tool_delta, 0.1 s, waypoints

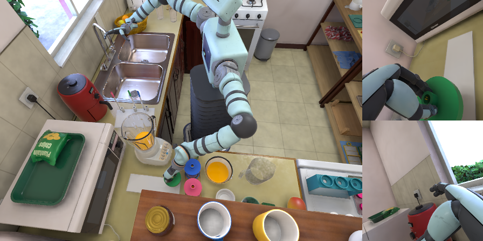R -437 752 1063, 13 19 -97, -92 -35 -19, 81, tips 13 -31 89, 18 110 90, 3 110 91. L -95 974 256, 5 100 -6, 76 0 65, 16, tips 12 -18 105, 20 -47 106, 5 -46 105. Base. Camera 2026, -4 85 52, 100 5 0

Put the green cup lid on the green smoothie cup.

R500500500500500500500t500501500i500500500m500501501 L551560456503500554486t503482495i499510496m500507497 B500500500
